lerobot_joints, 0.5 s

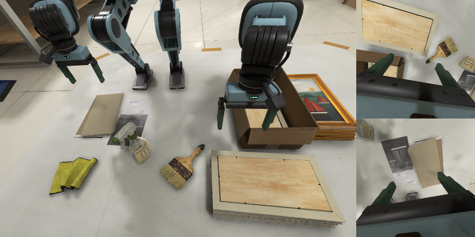R joints 27 16 -21 127 7 -102 26, 341 -201 263, 0 0 -100, 0 -100 0, 110. L joints 58 35 -22 93 33 -81 18, 556 347 245, 15 0 -99, -4 -100 0, 110. Torso joints 18. Camera 837 215 604, -65 -10 -76, -6 99 -8
{"right_j1.pos": 26.9, "right_j2.pos": 16.2, "right_j3.pos": -20.5, "right_j4.pos": 127.0, "right_j5.pos": 7.1, "right_j6.pos": -101.7, "right_j7.pos": 26.5, "right_grip.pos": 100, "left_j1.pos": 57.6, "left_j2.pos": 35.2, "left_j3.pos": -22.4, "left_j4.pos": 92.7, "left_j5.pos": 33.4, "left_j6.pos": -80.5, "left_j7.pos": 17.7, "left_grip.pos": 100, "t1.pos": 18.4}

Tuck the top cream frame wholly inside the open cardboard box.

{"done": true}
